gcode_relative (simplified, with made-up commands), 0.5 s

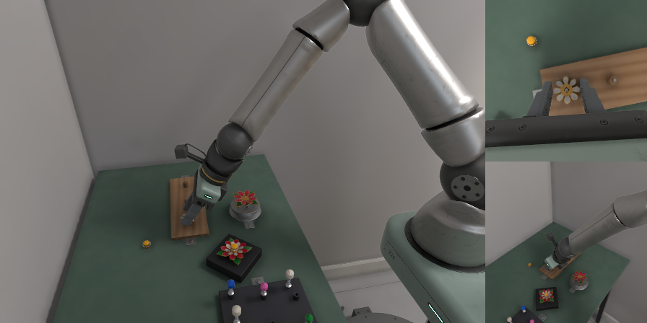R 559 -217 44, 51 -7 -86, -13 -99 0, 40. Camera 550 404 566, -17 -83 -53, -98 19 0

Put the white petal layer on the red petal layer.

G91 G1 X-4.2 Y-0.7 Z14.0 A0.0 B0.0 C-2.7 S35.8
